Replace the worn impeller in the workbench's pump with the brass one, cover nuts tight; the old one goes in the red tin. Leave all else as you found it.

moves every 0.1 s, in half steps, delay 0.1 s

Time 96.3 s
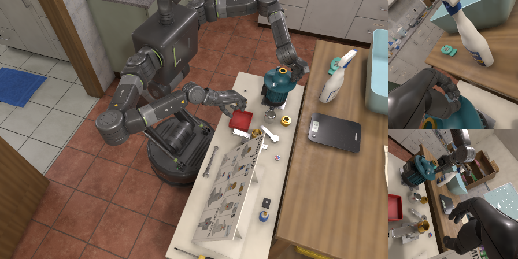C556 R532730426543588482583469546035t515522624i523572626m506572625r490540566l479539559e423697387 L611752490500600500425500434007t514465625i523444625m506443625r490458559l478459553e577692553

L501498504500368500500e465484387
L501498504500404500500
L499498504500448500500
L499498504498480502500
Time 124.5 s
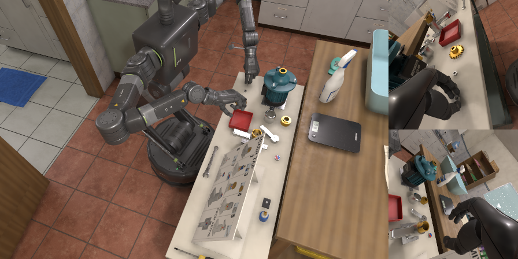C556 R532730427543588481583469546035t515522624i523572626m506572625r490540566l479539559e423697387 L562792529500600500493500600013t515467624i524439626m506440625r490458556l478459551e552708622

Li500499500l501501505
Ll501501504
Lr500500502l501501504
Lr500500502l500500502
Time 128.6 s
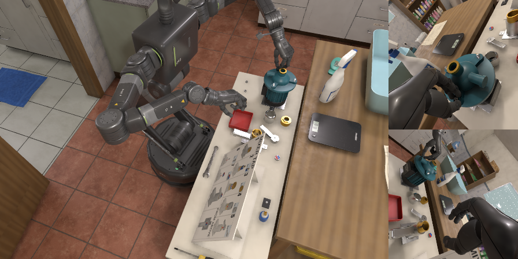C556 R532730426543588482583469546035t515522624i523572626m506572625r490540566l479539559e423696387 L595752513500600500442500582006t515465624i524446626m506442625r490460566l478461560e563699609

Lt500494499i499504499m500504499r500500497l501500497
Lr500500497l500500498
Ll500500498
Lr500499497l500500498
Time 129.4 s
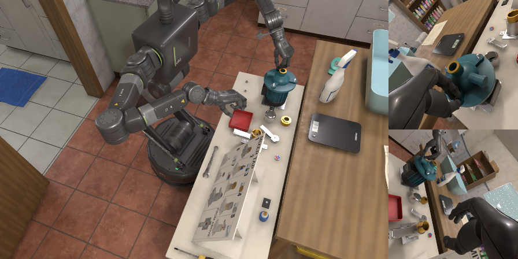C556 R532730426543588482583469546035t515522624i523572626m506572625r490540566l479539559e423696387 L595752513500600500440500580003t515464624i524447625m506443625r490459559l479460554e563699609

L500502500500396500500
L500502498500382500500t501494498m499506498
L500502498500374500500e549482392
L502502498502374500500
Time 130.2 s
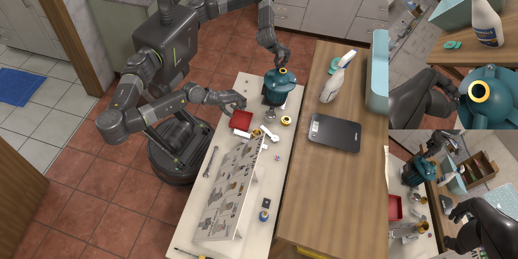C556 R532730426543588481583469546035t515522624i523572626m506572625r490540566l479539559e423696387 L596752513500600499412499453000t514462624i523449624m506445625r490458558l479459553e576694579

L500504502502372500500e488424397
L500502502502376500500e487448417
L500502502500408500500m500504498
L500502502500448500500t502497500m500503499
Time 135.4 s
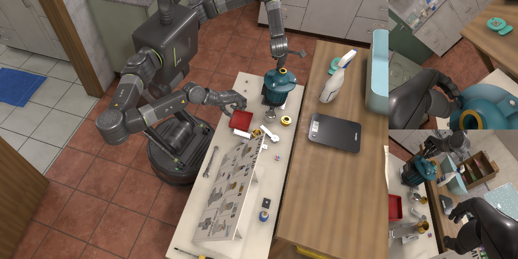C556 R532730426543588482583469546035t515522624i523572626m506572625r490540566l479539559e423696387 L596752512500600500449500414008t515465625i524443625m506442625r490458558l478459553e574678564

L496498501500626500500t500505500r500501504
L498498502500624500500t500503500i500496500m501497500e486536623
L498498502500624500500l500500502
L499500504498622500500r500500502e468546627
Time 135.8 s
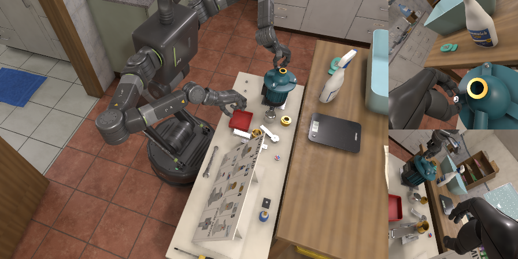C556 R532730426543588482583469546035t515522624i523572626m506572625r490540566l479539559e423696387 L595752512499600500402499479019t515471625i524437625m506436625r490458561l478459555e572679582

L499500504498620500500r500500502
L500500502498610500500r500500502l500500502
L500500502498600500500r500500502e470526562
L500500500498586500500t500495500i500503500m500503500r500501503l501502503
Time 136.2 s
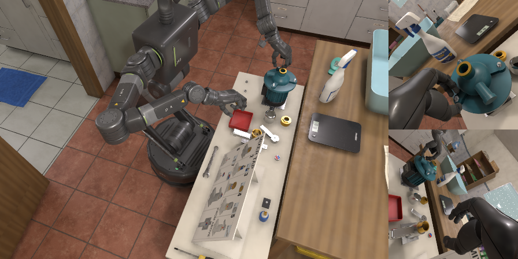C556 R532730427543588482583469546035t515522624i523572626m506572625r490540566l479539559e423696387 L595752513499600501415499553020t515471625i524436625m506436625r490459564l478459557e565687602

L502500500498554500500t500493500i500505500m500505500r500501502
Li500505500m500505500l501501501
L502500500500504500500t500494500i500505500m500505500
L500498500t500499499i500505500m500505500
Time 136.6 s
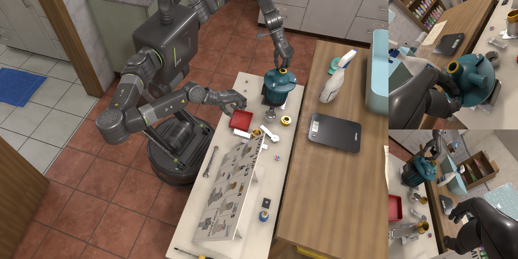C556 R532730426543588481583469546035t515522624i523572626m506572625r490540566l479539559e423697387 L595752513500600500442500582010t515466625i524441625m507440625r490460566l479461560e563689608

Li500505500m500501500
L500500500500500500500i500506500
Lt500495499i499501499m500503499
Lt500492498i499501498m499505498r500500498l500500498
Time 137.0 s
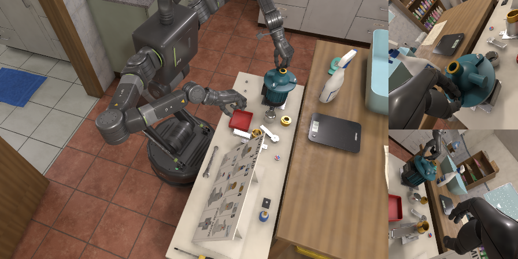C556 R532730426543588482583469546035t515522624i523572626m506572625r490540566l479539559e423697387 L595752512500600500442500582007t515466624i524446626m507442626r490460566l479461560e563689608

Lt500493499i499500499m500504499r500500497
L500498502500492500500r500500497l501500497
L498500500500464500500m500503499r500500497e507510495
L500500500500432500500t500494498i500502499r500500497l500499498e518520478
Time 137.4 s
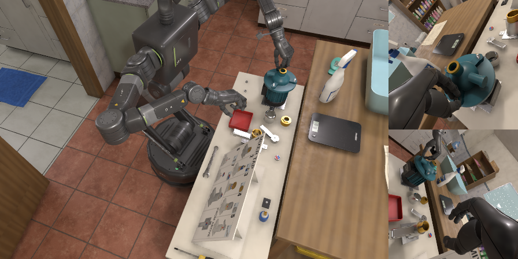C556 R532730426543588481583469546035t515522624i523572626m506572625r490540566l479539559e423697387 L595752513500600500441500581006t515464625i524445625m507443626r490460564l479461557e563689608

L500500498500406500500t500495498m499504498r500499498e531524458
L500500498500390500500r500499498l500499498
L500500498500380500500t502494498m500504498e544480402
L502500498500374500500i499502500r500499498
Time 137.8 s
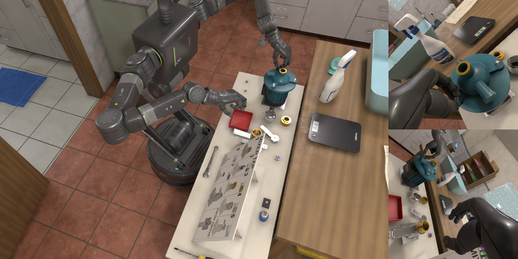C556 R532730427543588481583469546035t515522624i523572626m506572625r490540566l479539559e423696387 L595752513499600500408499540004t514464624i524446625m506444625r490459561l479460555e567693601

L502500498502374500500l500500499e536466374
L502500500502374500500t502493498
L500500500502374500500e519478381
L500502500502374500500e509476392
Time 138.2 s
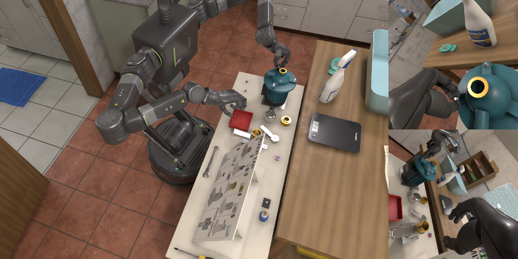C556 R532730426543588481583469546035t515522624i523572626m506572625r490540566l479539559e423696387 L595752513500600499408499461004t514464624i524446625m506444625r490458559l478460554e574687580

L500502502502372500500e498462398
L500502502502372500500e492464408
L500500502502392500500e492476434
L500500502500428500500
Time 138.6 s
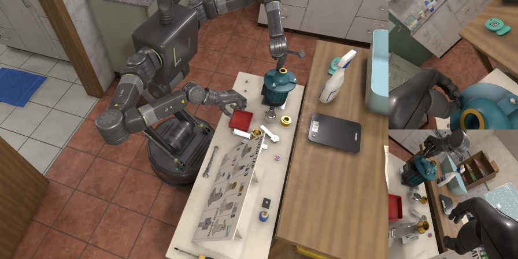C556 R532730426543588482583469546035t515522624i523572626m506572625r490540566l479539559e423696387 L596752513500600500465500406004t514464624i524446625m506444625r490458559l478460553e575682562

Lt501497499i500501499m500502499
L500500502498496502500t500501500i500501500m500501500
L500498502500528502500t500501500i500499500m500499500
L500496502500570502500t500501500i500498500m500498500e494478525
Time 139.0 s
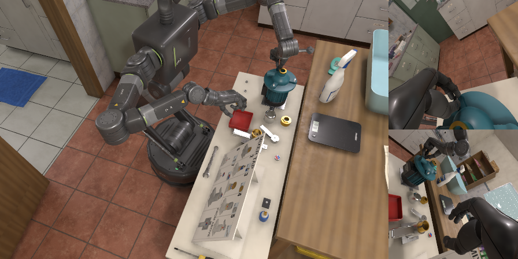C556 R532730426543588482583469546035t515522624i523572626m506572625r490540566l479539559e423696387 L596752513500600500495500400005t514464624i524446625m506443625r490458559l478460553e575681557

L500496502500606500500t500502500i500497500m500497500
L500496502498622500500t500503500i500497500m500497500
L498496502500626500500t500506500i500492500m500494500r500500502l500500502e491486584
L498496502500626500500t501505500r500500503l501502503
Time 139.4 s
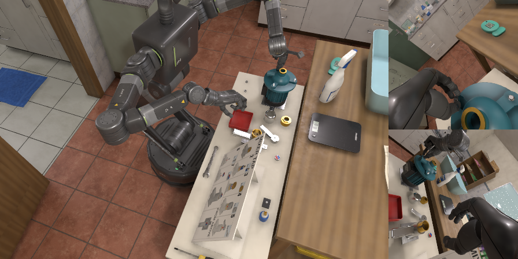C556 R532730426543588482583469546035t515522624i523572626m506572625r490540566l479539559e423696387 L596752512500600500442500418010t514467624i524443625m506440625r490458559l478460553e574677565

L496498501500626500500t501502500m500497500r499499503l501502503e488524614
L498498502500624500500r500500502l501501503
L498498502498624500500r500500502l500500502
L500500502498624500500e466558622
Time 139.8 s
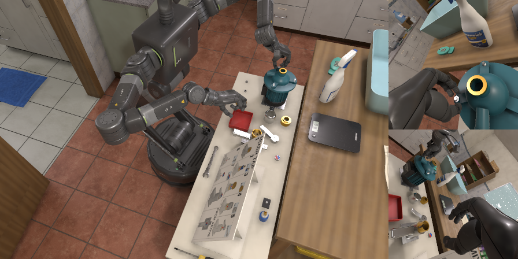C556 R532730426543588482583469546035t515522624i523572626m506572625r490540566l479539559e423696387 L595752512499600500401499486020t515471624i524436625m506436625r490458562l479462557e571680585

L500502502498618500500r500500502l500500501
L500502502498606500500r500501501l500500501
L500502502500598500500r500502502
L502500500498572500500t500496500i500504500m500505500
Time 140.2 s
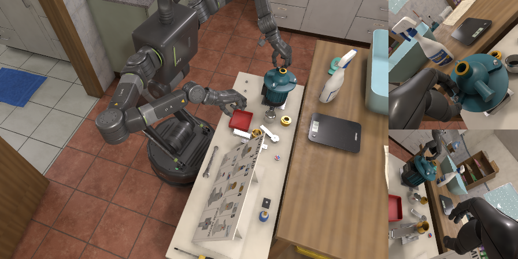C556 R532730427543588482583469546035t515522624i523572626m506572625r490540566l479539559e423696387 L595752513500600501419499559020t515470624i524436625m506436625r490458564l479462559e565689604

L502498500498538500500
Lt500496500i500505500m500505500
L500498500500502500500t500496500i500505500m500505500
Lt500496500i500505500m500505500
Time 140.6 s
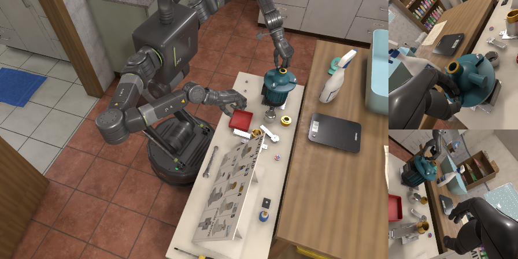C556 R532730426543588482583469546035t515522624i523572626m506572625r490540566l479539559e423696387 L595752513500600500442500582011t515467624i524440625m506441625r490460566l479462559e563692608

Lt500501500i500505500m500503500
Li500505500m500500499
Lt500498500i499501500m500502499
Lt500492498i499502498m500504498r500500499l500499499
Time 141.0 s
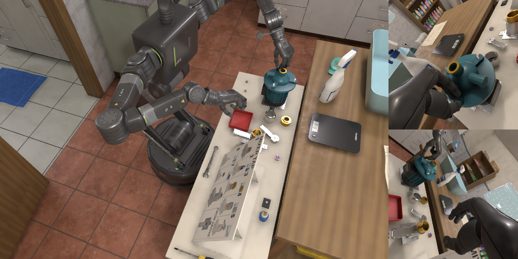C556 R532730426543588482583469546035t515522624i523572626m506572625r490540566l479539559e423696387 L595752512500600500443500582008t515467624i524446626m506443626r490460566l479462559e563692608

L498500502t500493499i499501499r500500497l501499498
L498500502502478500500t500495499l501499498
L498500502500444500500r500500497l500500498e511506483
L500500500500414500500i499503499m499504499l500500498
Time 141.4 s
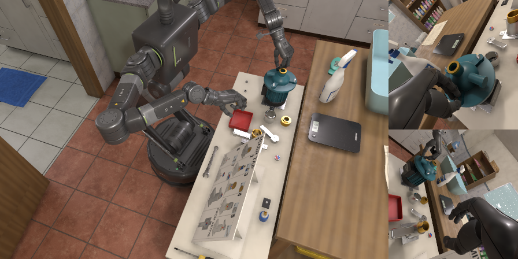C556 R532730426543588481583469546035t515522624i523572626m506572625r490540566l479539559e423696387 L595752513500600500440500580005t515465625i524445625m507443625r490460563l479460557e563692608

L500502500500394500500t501495498m499505498r500499498l500499498
L500500500500382500500r500499498l500499498
L500500498500376500500r500499498l500499498
L500500500500372500500r500499498e540472375
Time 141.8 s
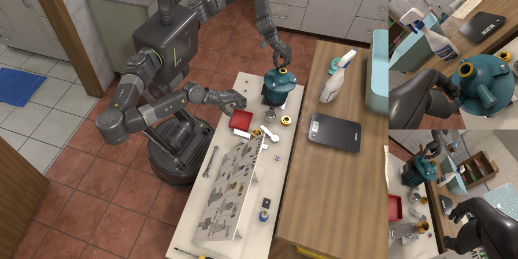C556 R532730426543588481583469546035t515522624i523572626m506572625r490540566l479539559e423697387 L595752513499600500405500530004t515464624i523446625m506444625r490459561l479460555e568690599

L500502500502372500500
L500500500502372500500
L500502500502374500500e514482387
L500502502502374500500e500460395
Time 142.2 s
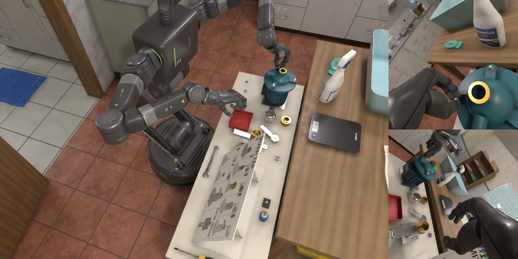C556 R532730426543588481583469546035t515522624i523572626m506572625r490540566l479539559e423696387 L596752513500600499413499450004t515464624i523447625m506444625r490458559l478459553e575687577

L500500502502372500500e493456404
L500500502502378500500e492472424
L500500502500410500500
L500500502500450502500
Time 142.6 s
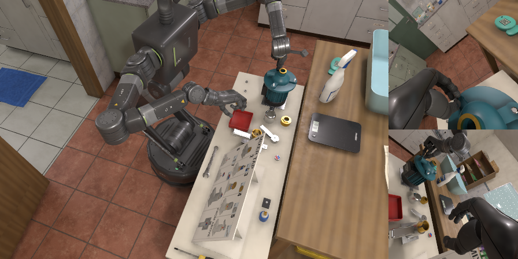C556 R532730426543588482583469546035t515522624i523572626m506572625r490540566l479539559e423696387 L596752513500600500475500403004t515465624i523447625m506444625r490458559l478459553e575681560

hold
hold
L498502500498498500500
hold
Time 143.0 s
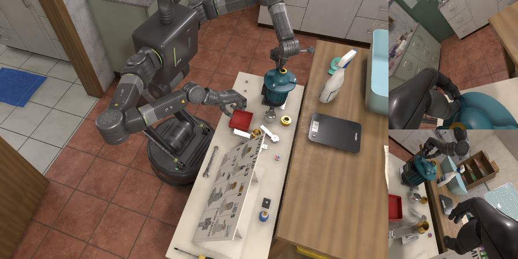C556 R532730426543588482583469546035t515522624i523572626m506572625r490540566l479539559e423696387 L596752513500600500497500400004t515464624i523447625m506444625r490458559l478459553e575681557

hold
hold
L500500500500508502500t500497499i500501500m500502499
L500498500500520500500t499500500i500501500m500501500e498492502
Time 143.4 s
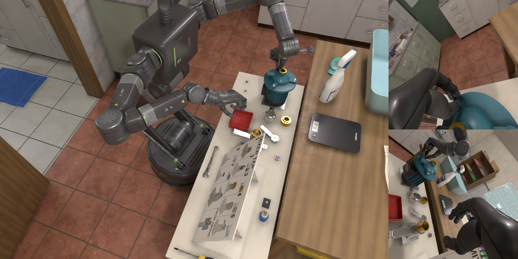C556 R532730426543588482583469546035t515522624i523572626m506572625r490540566l479539559e423696387 L596752513500600500498500400004t515464624i523447625m506444625r490458559l478459553e575681557

L500498500500556500500t500501500i500499500m500499500
L498496500498592500500t500502500i500498500m500498500e492474535
L498496502500618502500t500503500i500497500m500497500
L498496502500626500500t500503500i500497500m500497500
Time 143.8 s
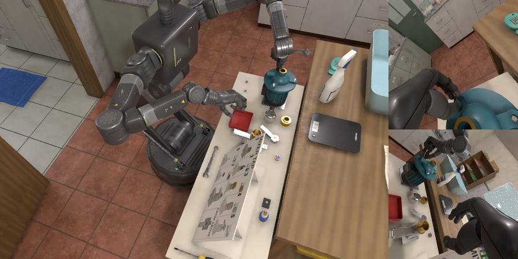C556 R532730426543588482583469546035t515522624i523572626m506572625r490540566l479539559e423696387 L596752513500600500468500405007t515466624i524445625m506442625r490458559l478459553e574679560

L498498502500626500500t500504500i500493500m500494500r500500502l500500502e490492591
L498498502498626500500i500493500r500502503e489516608
L498498502500626500500t501502500r500502504
L498498502500626500500r500502503l500500502
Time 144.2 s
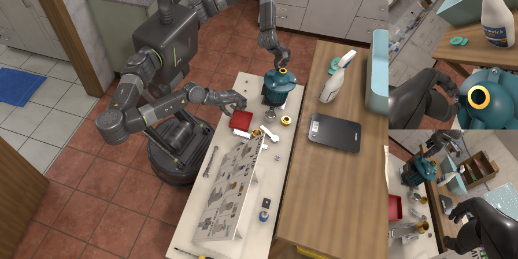C556 R532730426543588482583469546035t515522624i523572626m506572625r490540566l479539559e423696387 L596752512499600500409500459018t514470624i523438625m506436625r490459561l478459555e572677576

L498500502500624500500r500500502e472560627
L500500502498620500500r500500502l500500502
L501502504498610500500r500499502l501502503
L501502504498600500500
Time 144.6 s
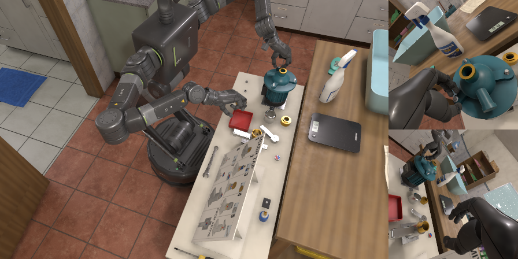C556 R532730426543588482583469546035t515522624i523572626m506572625r490540566l479539559e423696387 L595752512499600501407499538020t515471624i524436625m506435625r490460564l478459557e567687599

L500500502498584500500t500497501i500504500m500504500
L502498500498552500500t500496501i500505500m500505500
Lt500496500i500505500m500505500
L500500500500504500500t500494500i500505500m500505500
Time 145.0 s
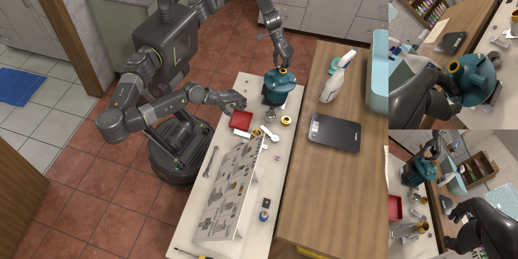C556 R532730427543588482583469546035t515522624i523572626m506572625r490540566l479539559e423696387 L595752513500600500441500581015t515469625i524439625m506439626r491460566l479461559e563692608

Lt500494500i500505500m500505500
Lt500500499i500505500m500506500
Lt500498499i500503500m500501499
L500500500t500492498i499502499m500503498l500500499
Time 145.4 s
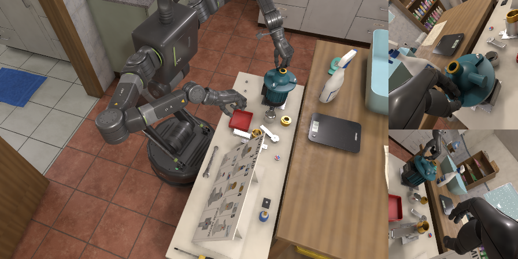C556 R532730426543588482583469546035t515522624i523572626m506572625r490540566l479539559e423696387 L595752513500600500442500582007t515466625i524444626m506443627r491460566l479461559e563692608

L498500500500490500500t501489498i499502499m500503498r500500497l500500498
L498500500500458500500l501500497e507504491
L500500500500426500500t500491497i499503498m500504498r500500497
L500500498500400500500t500493498r499500497l500500497
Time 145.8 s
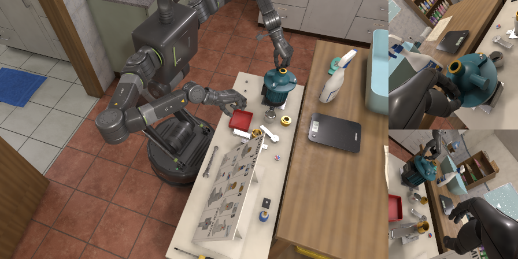C556 R532730427543588481583469546035t515522624i523572626m506572625r490540566l479539559e423696387 L595752513500600500430500572006t515464625i524444626m506442626r491460563l479461557e563692608

L502498498500386500500
L502500498500378500500t501493498r500500497l500499498
L502500498500374500500e543474385
L502500500500374500500
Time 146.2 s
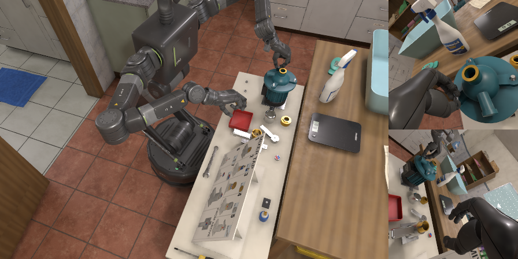C556 R532730426543588481583469546035t515522624i523572626m506572625r490540566l479539559e423696387 L595752513499600500400500507006t514464625i523445625m506442626r490460560l479460554e570690595

L502498500502374500500t502492498i500502500r500499499l500499499e527484379
L500500500502372500500e518484385
L500500502502372500500e505468389
L500500502502372500500r499499499e497464404
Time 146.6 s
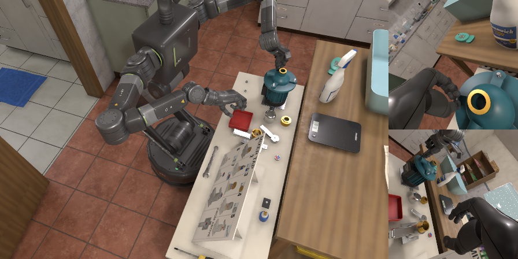C556 R532730426543588481583469546035t515522624i523572626m506572625r490540566l479539559e423696387 L596752512500600500426500433006t514465625i524445625m506443625r490459559l479459553e575686574

L502500502500374500500e491464416
L500500502500398500500e493480442
L502500502500436500500
L500500502t501496499i500501500m500502499
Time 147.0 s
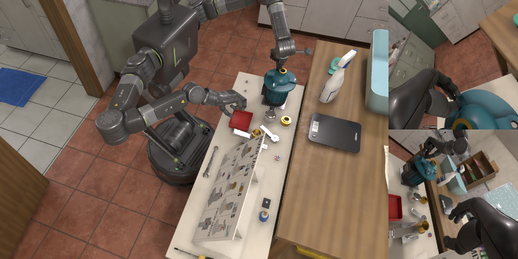C556 R532730426543588482583469546035t515522624i523572626m506572625r490540566l479539559e423696387 L596752512501600500490500400005t514464625i524445625m506443625r490458558l478459553e575680558

L500498502500500502500t500501500i500501500m500501500
L500496502498536500500t500501500i500499500m500499500
L500496502498580500500t500502500i500498500m500498500e495480534
L500496502498612500500t500502500i500497500m500498500
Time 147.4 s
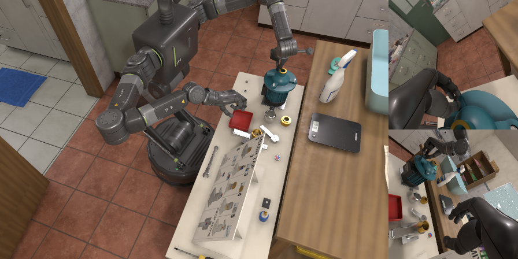C556 R532730426543588482583469546035t515522624i523572626m506572625r490540566l479539559e423696387 L596752513500600500483500401008t514466625i524444625m506442626r490458558l478459553e575680558

L498496502500624500500t500503500i500496500m500497500e491478569
L498496502500626500500t501505500i500493500m500495500r500501502l500501502
L498498502500626500500t501504500r501502503l500501504
L498498502500626500500t501502500r501502504e487528617
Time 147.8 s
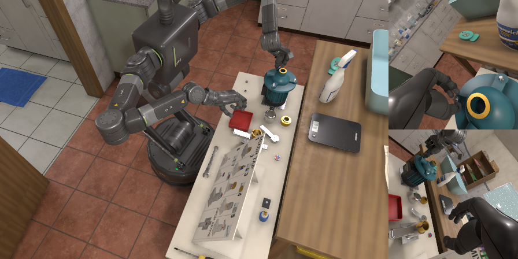C556 R532730426543588482583469546035t515522624i523572626m506572625r490540566l479539559e423696387 L596752512500600500418500443017t514470625i524438625m506437626r490459559l478460554e573677570

L498498502500626500500l500500503
L498498502500626500500r500500502
L498500502498624500500r500500502l500500502e466562622
L500500502498616500500r499499503l501501502
